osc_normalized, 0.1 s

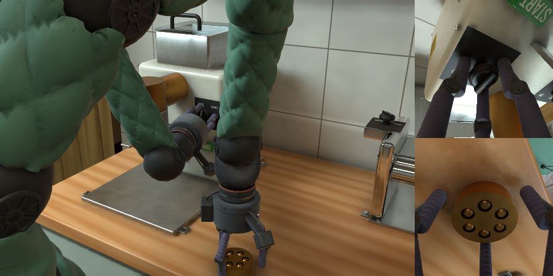R 440 -211 15, 0 0 -100, -100 0 0, 85. L 659 1 199, 96 27 1, -13 48 -87, 35. Camera -136 -524 538, 78 50 -38, 54 -84 -1

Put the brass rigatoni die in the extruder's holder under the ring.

[-0.002, 0.001, -0.002, 0.003, 0.003, -0.001, -0.05, 0.000, 0.003, -0.001, 0.000, 0.000, 0.000, 0.63]
